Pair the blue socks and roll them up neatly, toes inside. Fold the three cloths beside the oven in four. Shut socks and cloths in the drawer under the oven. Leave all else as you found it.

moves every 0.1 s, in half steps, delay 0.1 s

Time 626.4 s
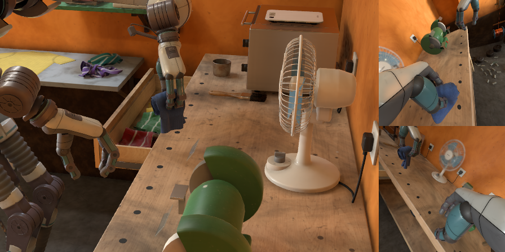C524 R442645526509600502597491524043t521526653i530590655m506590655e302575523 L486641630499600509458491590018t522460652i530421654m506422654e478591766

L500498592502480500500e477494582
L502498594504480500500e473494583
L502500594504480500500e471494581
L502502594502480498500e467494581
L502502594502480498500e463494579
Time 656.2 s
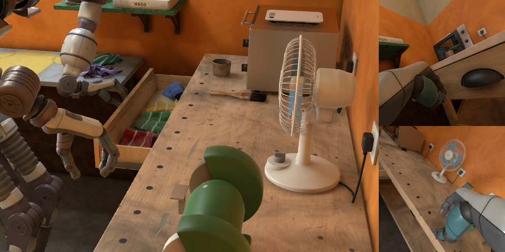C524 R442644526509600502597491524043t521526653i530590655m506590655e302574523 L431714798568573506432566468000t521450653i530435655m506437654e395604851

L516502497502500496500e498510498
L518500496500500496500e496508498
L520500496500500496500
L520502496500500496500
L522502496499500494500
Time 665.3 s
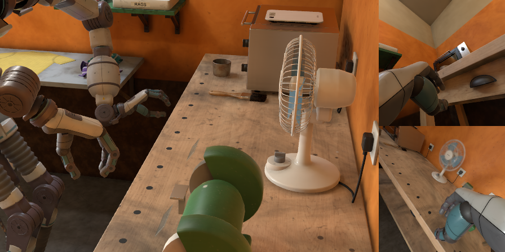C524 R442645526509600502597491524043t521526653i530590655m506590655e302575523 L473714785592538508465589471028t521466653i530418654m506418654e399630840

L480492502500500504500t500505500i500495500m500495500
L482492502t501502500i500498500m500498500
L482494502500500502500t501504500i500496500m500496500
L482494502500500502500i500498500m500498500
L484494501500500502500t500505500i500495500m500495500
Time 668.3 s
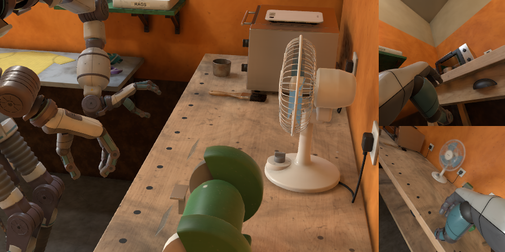C524 R442645526509600502597491524043t521526653i530590655m506590655e302575523 L461709786590544508460587470088t521496653i530389655m505388654e394623845

done
